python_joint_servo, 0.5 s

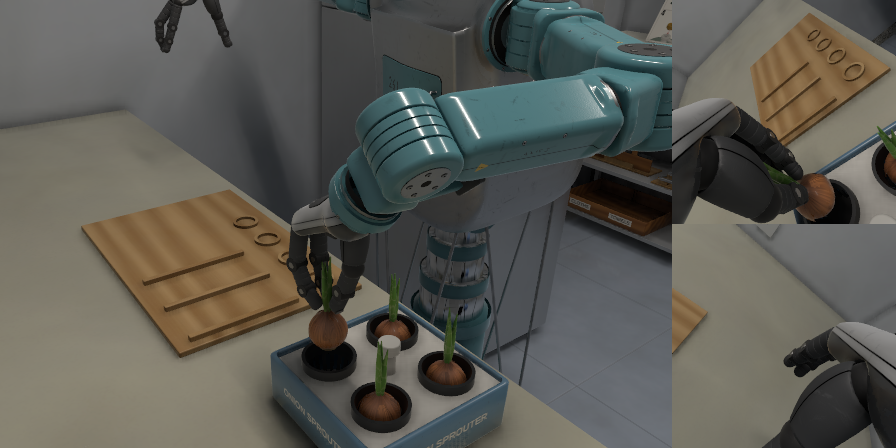R joints 111 70 -77 130 78 -88 59, 442 -275 1114, 0 0 -100, 100 0 0, 96, tips 15 -12 123, 21 106 124, 4 106 125. L joints 97 72 -90 71 126 -79 -76, 489 444 987, 0 -1 -100, -31 95 -1, 4, tips 16 -36 124, 21 -55 125, 4 -55 125. Torso joints 288. Base. Camera 716 949 1345, -38 -81 -44, -91 42 1
right.servo_j([1.940, 1.222, -1.342, 2.270, 1.357, -1.534, 1.035])
right.gripper.move(0.096)
right.move_thumb(0.015, -0.012, 0.123)
right.move_index(0.021, 0.106, 0.124)
right.move_middle(0.004, 0.106, 0.125)
left.servo_j([1.696, 1.253, -1.566, 1.243, 2.203, -1.376, -1.328])
left.gripper.move(0.004)
left.move_thumb(0.016, -0.036, 0.124)
left.move_index(0.021, -0.055, 0.125)
left.move_middle(0.004, -0.055, 0.125)
torso.move(0.288)
base.move(0.000, 0.000, 0.000)

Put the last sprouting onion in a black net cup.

left.servo_j([1.689, 1.252, -1.565, 1.234, 2.197, -1.375, -1.338])
left.gripper.move(0.000)
left.move_thumb(0.015, -0.041, 0.123)
left.move_index(0.021, -0.053, 0.124)
left.move_middle(0.004, -0.054, 0.125)
